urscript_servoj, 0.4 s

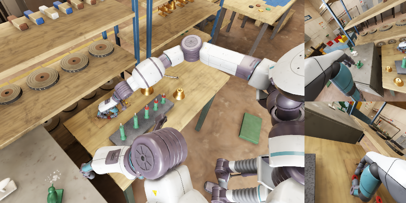R joints 114 23 -110 74 -112 38 -138, 909 -5 11, 0 0 -100, 91 41 0, 6, tips 24 38 133, 27 74 136, 9 55 89. L joints 107 75 -44 123 75 -102 54, 593 399 437, 0 -1 -100, -97 -24 0, 119, tips 21 14 152, 30 -130 154, 6 -130 154. Torso joints 439. Base. Camera 445 544 992, 20 -61 -77, -94 -34 3
servoj([1.9972, 0.4098, -1.9130, 1.2987, -1.9604, 0.6642, -2.4020]) # right
rq_move(242) # right
set_thumb([0.024, 0.038, 0.133]) # right
set_index([0.027, 0.074, 0.136]) # right
set_middle([0.009, 0.055, 0.089]) # right
servoj([1.8691, 1.3070, -0.7685, 2.1482, 1.3114, -1.7778, 0.9377]) # left
rq_move(0) # left
set_thumb([0.021, 0.014, 0.152]) # left
set_index([0.030, -0.130, 0.154]) # left
set_middle([0.006, -0.130, 0.154]) # left
set_torso([0.439])
set_base([0.000, 0.000, 0.0000])

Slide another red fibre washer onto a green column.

servoj([2.0121, 0.4146, -1.9074, 1.3106, -1.9496, 0.6781, -2.4062]) # right
rq_move(255) # right
set_thumb([0.025, 0.045, 0.131]) # right
set_index([0.028, 0.068, 0.133]) # right
set_middle([0.009, 0.055, 0.083]) # right
set_base([0.000, 0.000, 0.0002])
